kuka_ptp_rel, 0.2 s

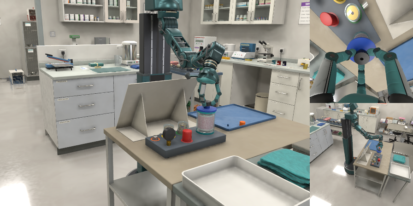R joints 3 53 61 -32 -89 -130, 662 -85 184, 0 1 -100, -52 85 1, 34, tips 0 -24 153, 22 13 153, -22 13 153. Torso joints 740. Base. Camera 1678 -803 508, -88 40 -26, 41 91 1

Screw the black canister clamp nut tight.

PTP_REL {A1 -0.80, A2 6.77, A3 -14.88, A4 -5.58, A5 -5.87, A6 20.87}
GRIP(18.2)
SET_thumb({thumb_x 0.0, thumb_y 0.9, thumb_z -0.5})
SET_index({index_x -1.1, index_y -1.1, index_z -0.7})
SET_middle({middle_x 1.5, middle_y -0.8, middle_z -1.0})
